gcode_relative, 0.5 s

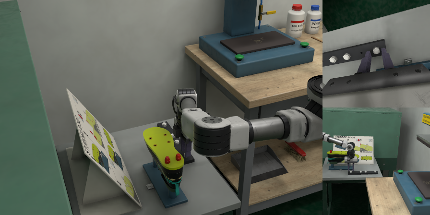R 690 5 820, 1 0 -100, -79 62 -1, 28. Base. Camera 125 1052 1717, 46 -72 -51, -85 -52 -3

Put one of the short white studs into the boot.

G91 G1 X0.3 Y0.1 Z-11.3
